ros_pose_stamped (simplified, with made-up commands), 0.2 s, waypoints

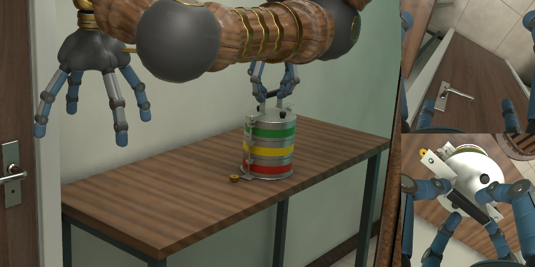R 477 -217 235, 0 0 -100, 4 100 0, 80, tips 0 -48 179, 28 0 172, 0 51 178, -29 0 172. L 414 501 322, 0 0 -100, -96 29 0, 195, tips 0 110 179, 110 0 179, 0 -110 179, -110 0 179. Camera -506 1327 711, 59 -74 -32, -77 -63 4
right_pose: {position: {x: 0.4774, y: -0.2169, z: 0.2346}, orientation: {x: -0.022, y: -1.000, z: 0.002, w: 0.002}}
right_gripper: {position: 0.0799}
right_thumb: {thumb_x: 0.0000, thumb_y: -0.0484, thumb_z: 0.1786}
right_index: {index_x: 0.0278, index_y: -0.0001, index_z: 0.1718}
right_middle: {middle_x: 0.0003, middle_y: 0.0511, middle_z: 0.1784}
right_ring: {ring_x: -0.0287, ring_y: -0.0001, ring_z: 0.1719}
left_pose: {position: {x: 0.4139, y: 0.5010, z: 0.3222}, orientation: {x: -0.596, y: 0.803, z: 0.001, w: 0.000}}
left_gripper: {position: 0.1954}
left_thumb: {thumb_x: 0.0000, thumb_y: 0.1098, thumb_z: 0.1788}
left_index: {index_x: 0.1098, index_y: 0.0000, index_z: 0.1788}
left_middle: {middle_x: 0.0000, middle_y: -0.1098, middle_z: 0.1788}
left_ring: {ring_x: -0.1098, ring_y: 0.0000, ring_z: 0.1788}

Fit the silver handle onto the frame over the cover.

right_pose: {position: {x: 0.4772, y: -0.2170, z: 0.2319}, orientation: {x: -0.022, y: -1.000, z: 0.002, w: 0.001}}
right_gripper: {position: 0.0649}
right_thumb: {thumb_x: 0.0000, thumb_y: -0.0309, thumb_z: 0.1726}
right_index: {index_x: 0.0275, index_y: -0.0001, index_z: 0.1714}
right_middle: {middle_x: 0.0002, middle_y: 0.0261, middle_z: 0.1705}
right_ring: {ring_x: -0.0284, ring_y: -0.0001, ring_z: 0.1713}
left_pose: {position: {x: 0.4139, y: 0.5011, z: 0.3220}, orientation: {x: -0.596, y: 0.803, z: 0.001, w: 0.000}}
left_index: {index_x: 0.1099, index_y: 0.0000, index_z: 0.1788}
left_ring: {ring_x: -0.1099, ring_y: 0.0000, ring_z: 0.1788}
